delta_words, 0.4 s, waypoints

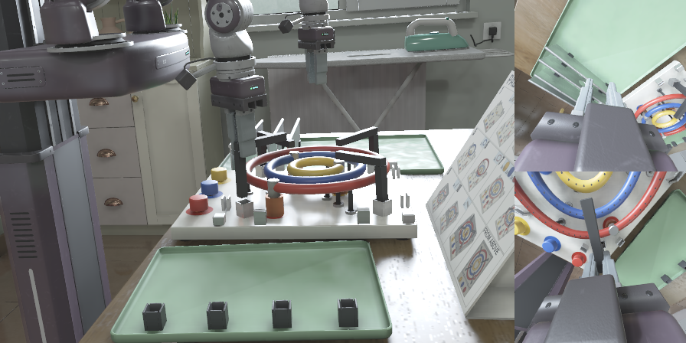R -39 232 948, 3 100 3, 60 0 -80, 14. L 135 182 1410, 0 100 0, 39 0 -92, 28. Base. Camera 383, -2 28 96, 100 7 0

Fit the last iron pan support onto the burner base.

R right 2 down 17 near 1 close 14 L right 0 B500500500
